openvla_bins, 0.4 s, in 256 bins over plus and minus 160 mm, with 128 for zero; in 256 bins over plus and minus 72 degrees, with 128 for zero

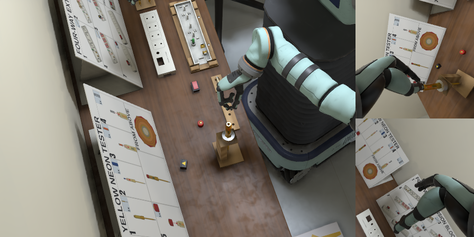R -75 -325 1510, 7 43 90, -82 53 -19, 81, tips 13 -10 103, 18 89 104, 3 90 105. L 137 -32 1517, 12 79 61, 99 -15 0, 0, tips 13 -31 104, 13 -48 105, 5 -36 60. Base. Camera 2380, -7 -43 -90

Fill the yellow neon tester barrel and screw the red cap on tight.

128 128 128 128 128 128 255 128 128 128 128 128 128 128 128 128 122 151 118 128 128 128 1 128 128 128 128 128 128 128 128 128 128 128 128
